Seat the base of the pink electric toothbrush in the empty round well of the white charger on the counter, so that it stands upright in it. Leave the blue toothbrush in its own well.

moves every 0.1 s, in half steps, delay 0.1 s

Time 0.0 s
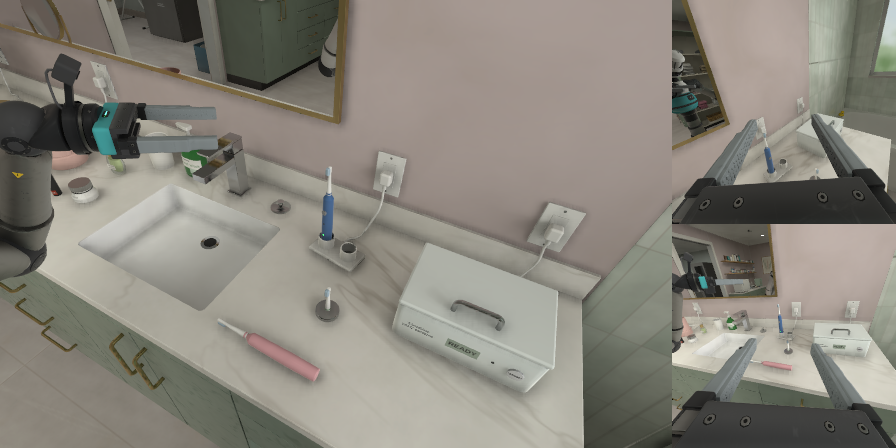C542 R486582256517516597596517480080e444620162 L460561366596506527527502404080e368616349

hold
L508518502501502503500
L518548508500506506500
L527576509500512515500
L532596504502518521500
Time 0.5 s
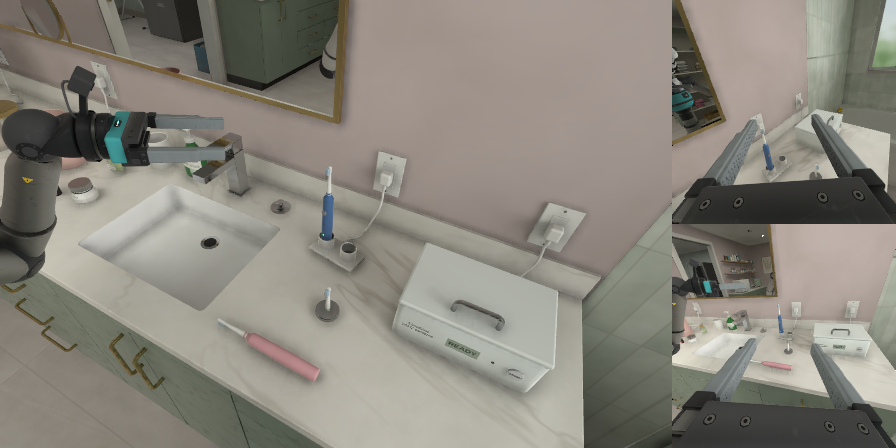C542 R486582256517516597596517480080e444620162 L464570367597512522522503402080e367619346

L531606495503522524500
L527610488502524526500
L524606478502524528500
L522604471504524528476
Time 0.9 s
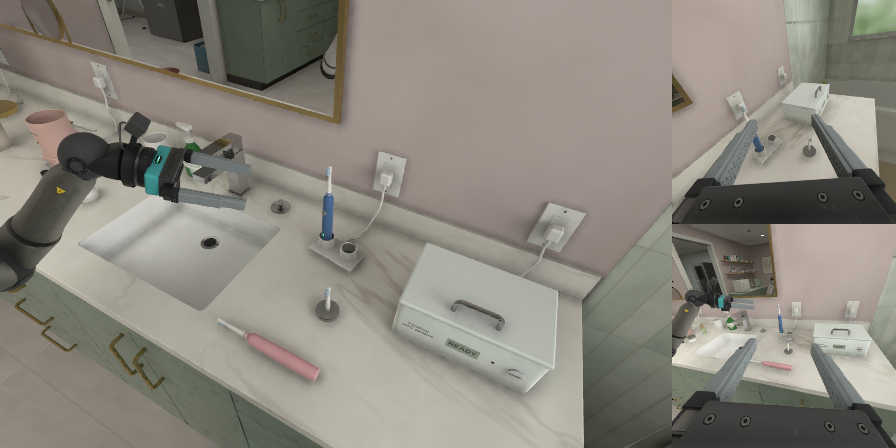C542 R486582256517516597596517480080e444620162 L471594365595530506504508400080e364620344

L519602462504524528500
L513600454501524530500
L510596449501524530500
L508592444502524528500
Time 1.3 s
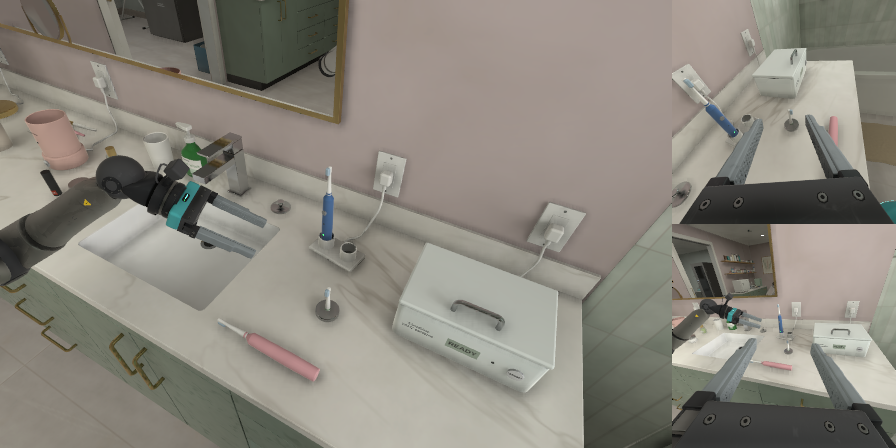C542 R486582256517516597596517480080e444620162 L474616356586550490484508402056e364617346

L506588437502524528500
L504584434502524528500
L504578434502524528500
L505574432504524528500
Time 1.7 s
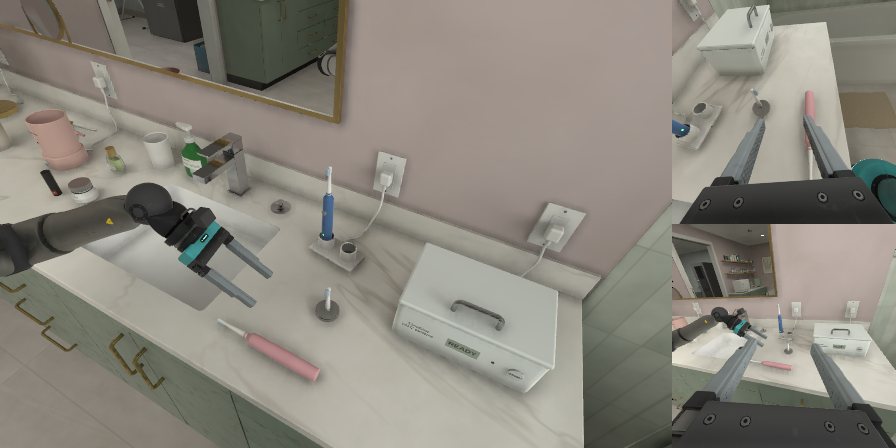C542 R486582256517516597596517480080e444620162 L475634342570567477465504406056e368615350

L505566439503520524500
L508556450501514515500
L507538466499508508500
hold
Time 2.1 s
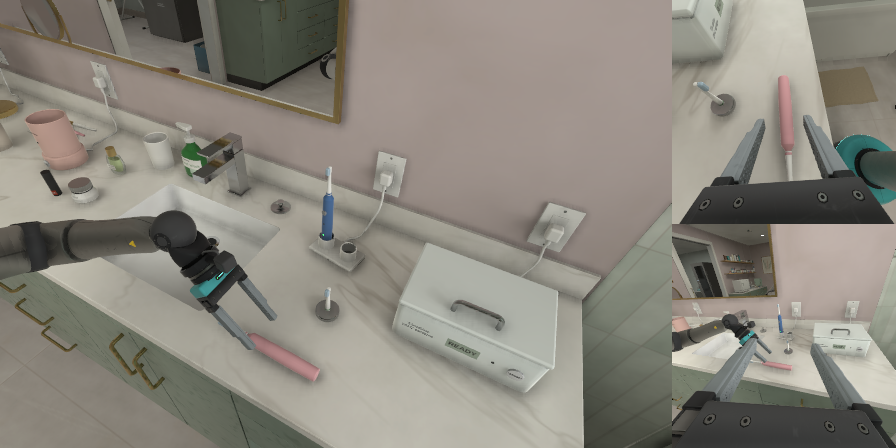C542 R486582256517516597596517480080e444620162 L477647331558576471455500411056e376616351

L501502498
hold
hold
L512510495
L526526490
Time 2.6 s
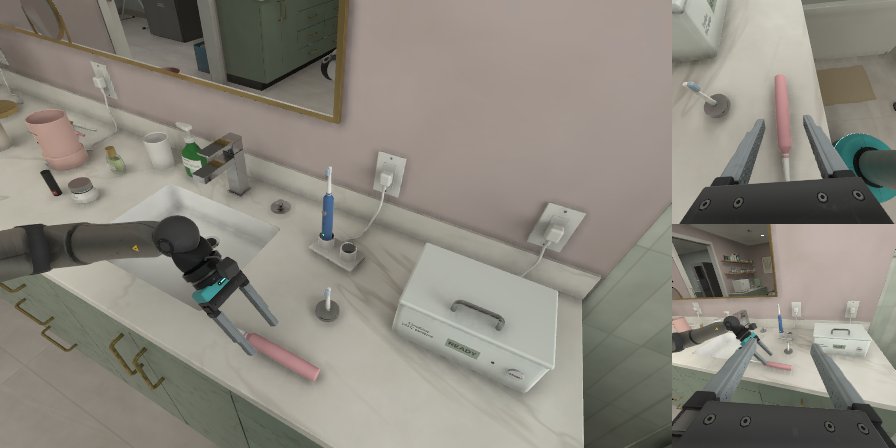C542 R486582256517516597596517480080e444620162 L477647331558576471455500411056e377617350

L536538484
L536540484
L528536486
L521526488
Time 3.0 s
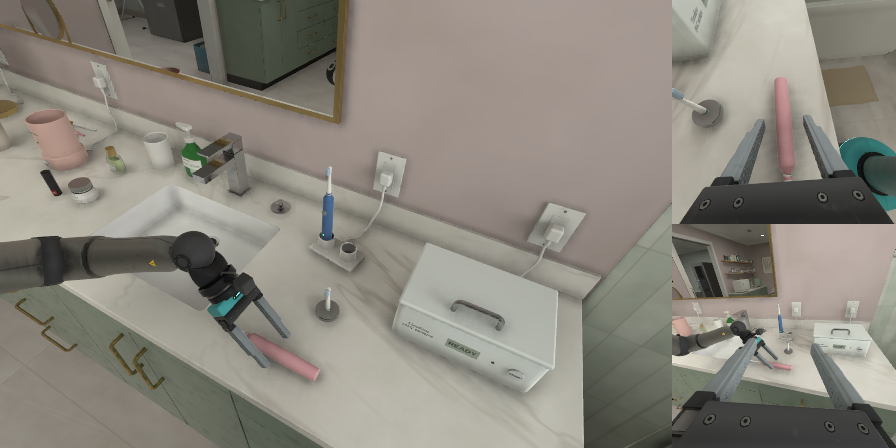C542 R486582256517516597596517480080e444620162 L484655328558576470454500411056e383622347

L513516494
hold
hold
L500500500500500500460
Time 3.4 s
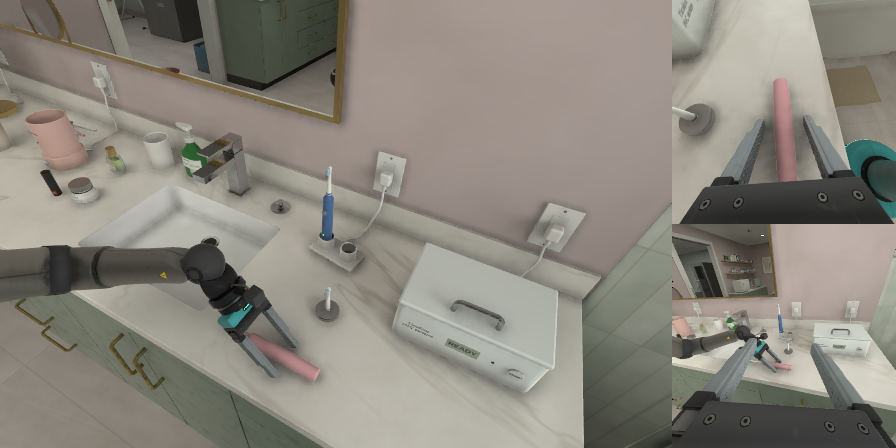C542 R486582256517516597596517480080e444620162 L487658326558576471455500411056e385623345

L500500500500500500460
L500500500500500500460
L500500500500500500460
L500500500500500500464
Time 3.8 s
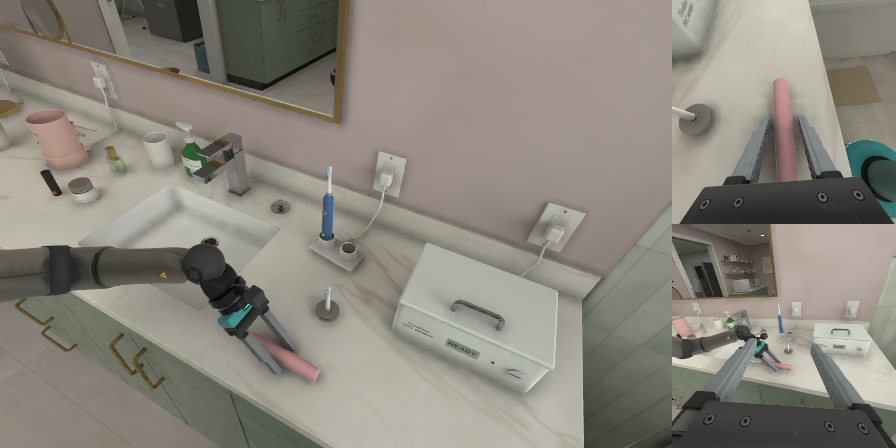C542 R486582256517516597596517480080e444620162 L487658326558576471455500411032e385623345

hold
hold
L500488500
L500468500
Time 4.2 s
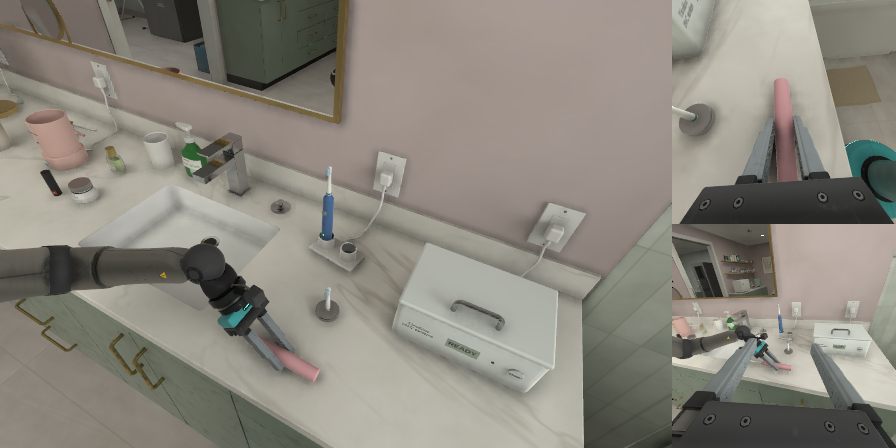C542 R486582256517516597596517480080e444620162 L487658326558576471455500411026e385623346

L502454501
L500452500
L500464500
hold
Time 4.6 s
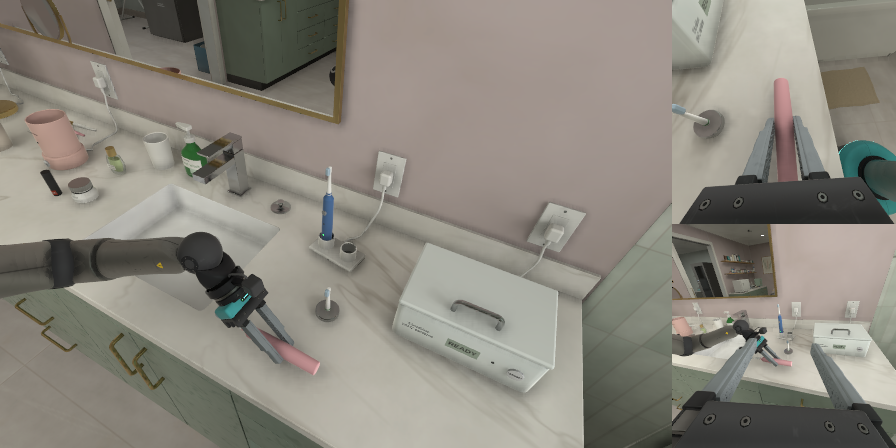C542 R486582256517516597596517480080e444620162 L486649327558576471455500411026e386620348

hold
L499496502502502501500
L502478507508506502500
L506460514515512507500
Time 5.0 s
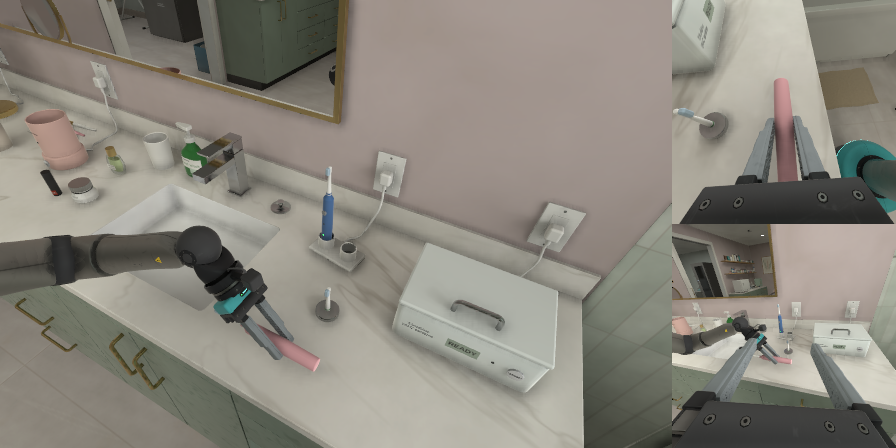C542 R486582256517516597596517480080e444620162 L487647327557577471454501411026e388619349

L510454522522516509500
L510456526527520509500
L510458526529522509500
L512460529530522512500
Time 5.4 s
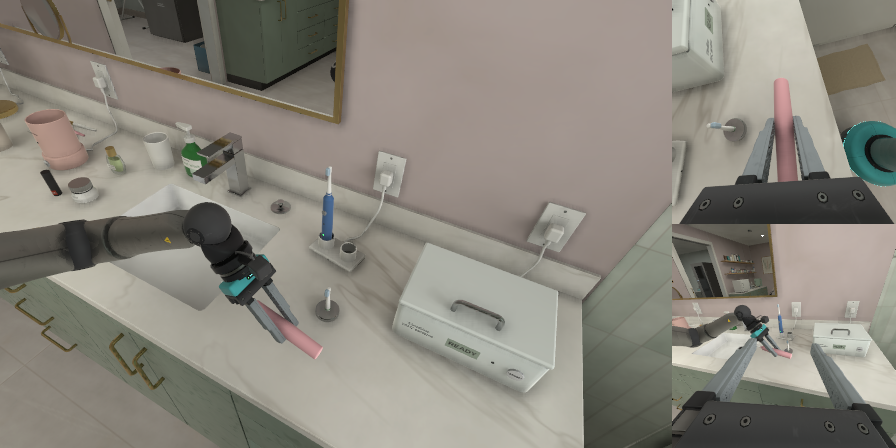C542 R486582256517516597596517480080e444620162 L488638332549585478442512419026e398612354

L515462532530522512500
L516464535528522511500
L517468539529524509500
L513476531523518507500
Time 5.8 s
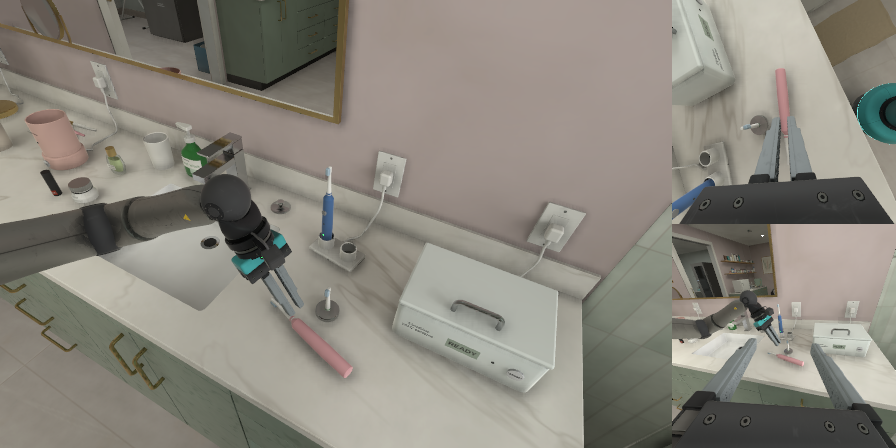C542 R486582256517516597596517480080e444620162 L492629339538592490429523434000e410604355

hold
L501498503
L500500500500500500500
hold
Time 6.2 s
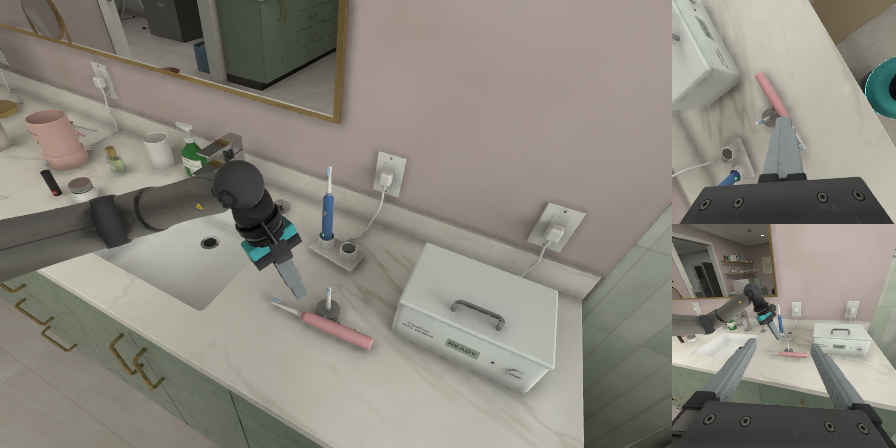C542 R486582256517516597596517480080e444620162 L493627342535593495424526440000e412602355

L500500500
L500500500500500500540
L512508502496494501540
L527518502491484501540
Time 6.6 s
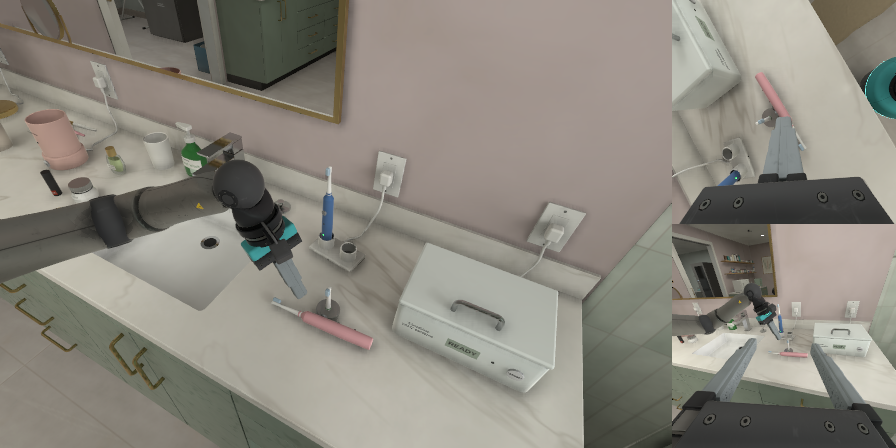C542 R486582256517516597596517480080e444620162 L493627342535593495424525440005e413602355

L535524501489476501533
L539526502487474502500
L539528502485472501500
L537530501483470501500
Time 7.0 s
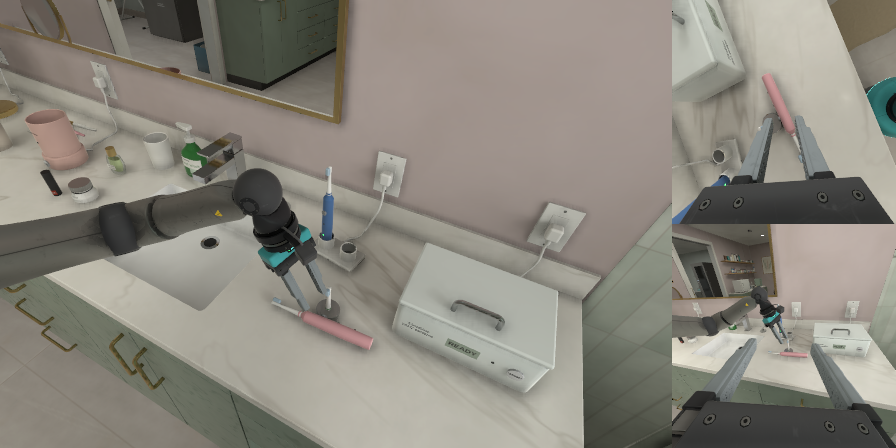C542 R486582256517516597596517480080e444620162 L501633343535593492436518425041e418604351

L534532500483470501500
L530534499485470501500
L523534499487474500500
L515532499492480499500
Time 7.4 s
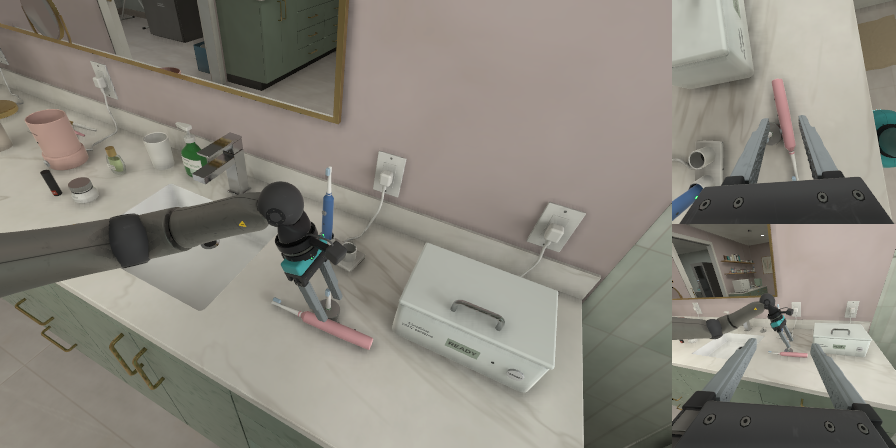C542 R486582256517516597596517480080e444620162 L508640343536593489454507411043e422607347

L509520499496490501500
L503508499498496499500
L500500500
hold
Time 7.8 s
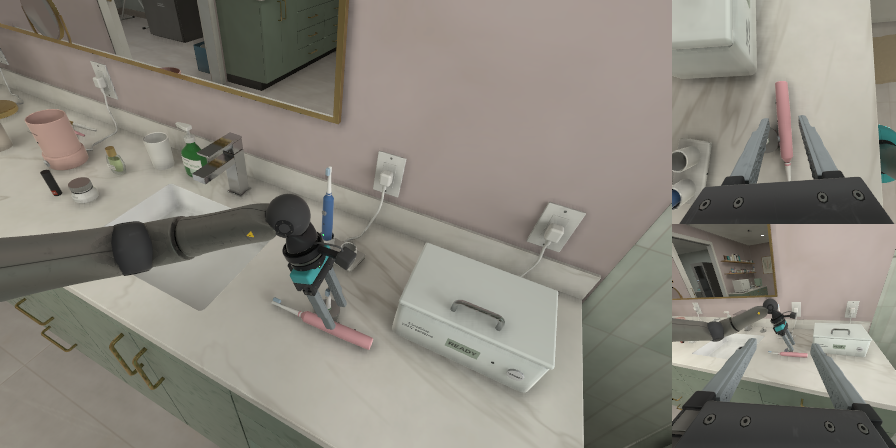C542 R486582256517516597596517480080e444620162 L509643343537592488461504408043e422608346

hold
hold
L509524497500502500500
L519548493
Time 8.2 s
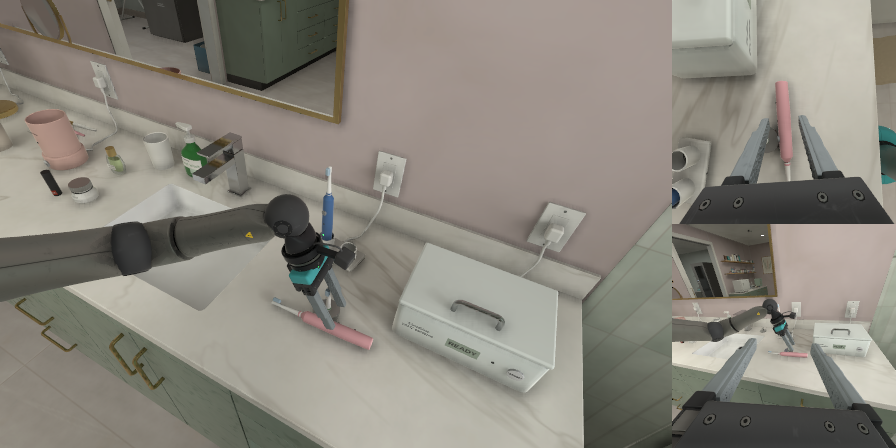C542 R486582256517516597596517480080e444620162 L510645343538592488461504408043e423609346

L524556491
L522552490
L517542493
L511530497
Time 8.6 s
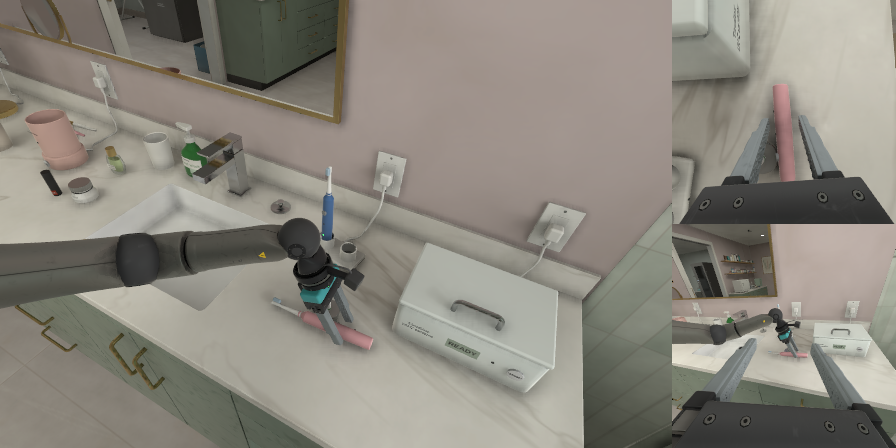C542 R486582256517516597596517480080e444620162 L515656341537592488460504408043e426611342

L505516497
hold
L500500500
L499500502500500500460
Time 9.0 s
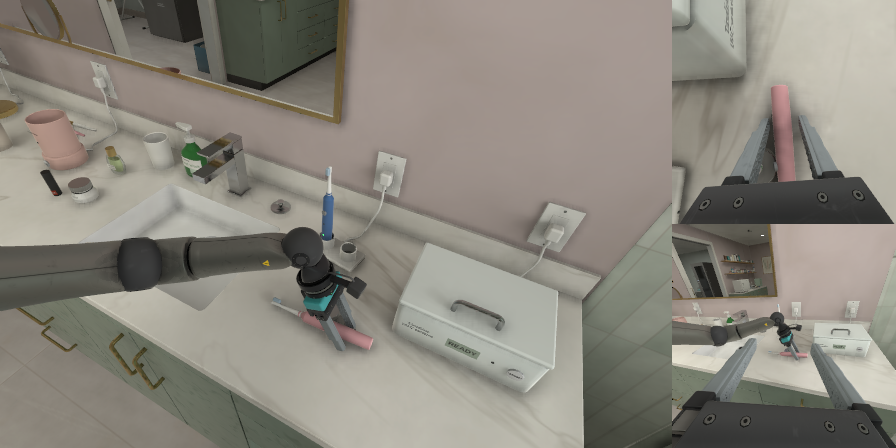C542 R486582256517516597596517480080e444620162 L515658341538592488460504408043e426612341

L499500502500500500460
L500500500500500500463
hold
L501496498
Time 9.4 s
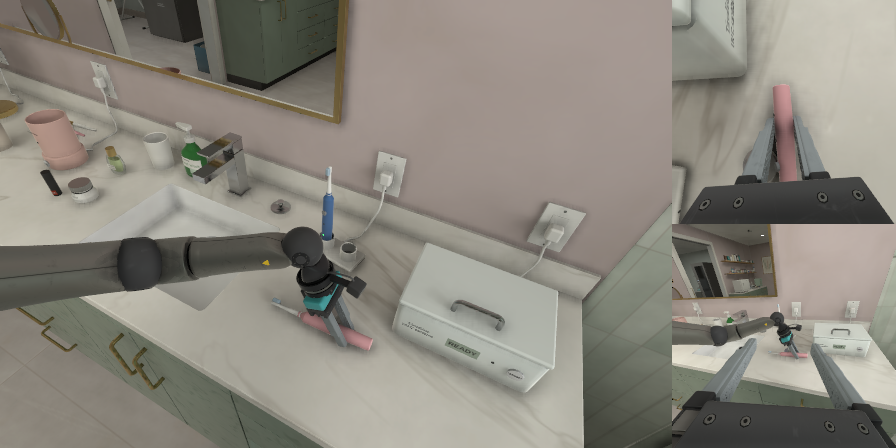C542 R486582256517516597596517480080e444620162 L515658341538592488460505408026e426612341

L496478492
L494456486e499498504
L493446483
L493450481
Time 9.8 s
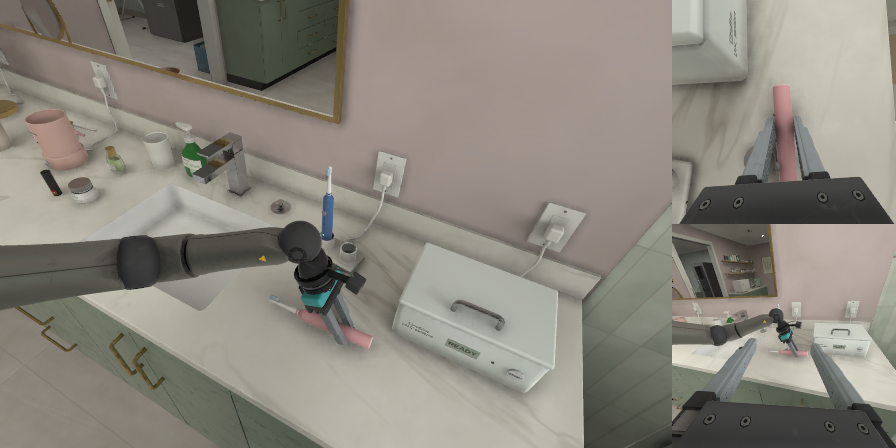C542 R486582256517516597596517480080e444620162 L514651338538592488460505408026e426611342

L495468490
hold
hold
hold
